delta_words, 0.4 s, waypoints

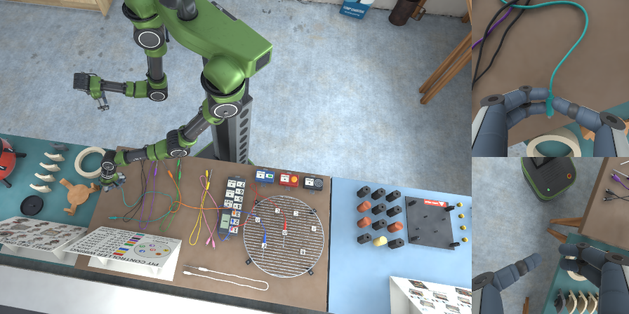R -709 1373 923, 16 97 -19, 24 -23 -94, 23, tips 0 -20 130, 12 20 131, -12 19 130. L -625 1502 514, 5 100 5, -71 6 -70, 4, tips 0 10 126, 12 -10 129, -12 -11 130. Base. Camera 2389, 0 91 41, 100 0 0

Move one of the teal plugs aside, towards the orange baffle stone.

R right 1 close 1t500499500i500500500m500501500 L right 2 down 34 near 10 ccw 1 close 4t500491494i500508496m500509495 B500500500
